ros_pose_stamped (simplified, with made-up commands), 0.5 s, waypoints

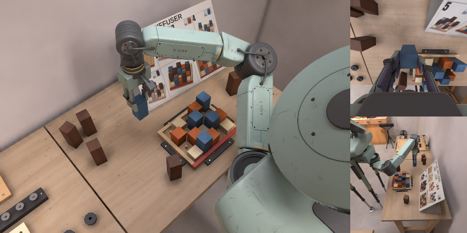R 657 60 1051, 1 1 -100, 8 -100 0, 39. Base. Camera 134 318 1749, 46 -36 -81, -62 -79 0
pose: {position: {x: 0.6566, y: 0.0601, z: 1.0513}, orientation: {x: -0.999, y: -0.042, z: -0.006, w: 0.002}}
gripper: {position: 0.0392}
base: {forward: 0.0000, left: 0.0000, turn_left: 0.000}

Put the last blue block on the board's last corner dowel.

pose: {position: {x: 0.5788, y: -0.0069, z: 1.0246}, orientation: {x: -0.999, y: -0.040, z: 0.000, w: 0.002}}
gripper: {position: 0.0299}
